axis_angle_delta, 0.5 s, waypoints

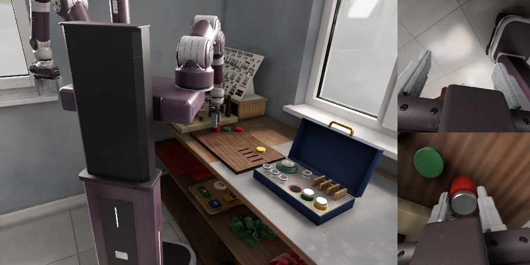R 525 -200 63, 0 -1 -100, -98 20 0, 41. L 204 518 257, 0 0 -100, 0 -100 0, 94. Base. Camera -825 -400 645, 89 19 -42, 22 -97 3

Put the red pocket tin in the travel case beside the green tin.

right position: -1.1 -1.2 5.8; rotation: 0.45 -0.82 0.37 0.1; gripper: 0.1
left position: 0.0 0.0 0.0; rotation: 0.66 -0.75 0.01 0.1
base: 0.0 0.0 0.0
